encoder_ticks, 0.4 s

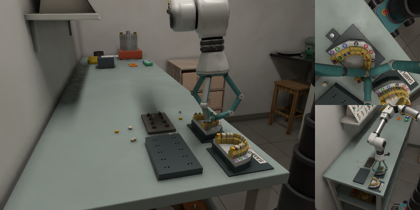R joints 102 27 -123 113 -87 55 150, 367 -7 33, -5 12 -99, -36 92 13, 8, tips 0 -10 167, 9 5 167, -9 6 167. Torso joints 402. Base. Camera 606 518 311, -15 -92 -36, -99 16 -1
3206,2357,653,3335,1053,2670,3757,8,0,-10,167,9,5,167,-9,6,167,402,0,0,2048

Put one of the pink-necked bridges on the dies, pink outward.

3203,2356,652,3332,1050,2668,3756,0,0,-8,166,5,3,165,-5,3,165,402,0,0,2048
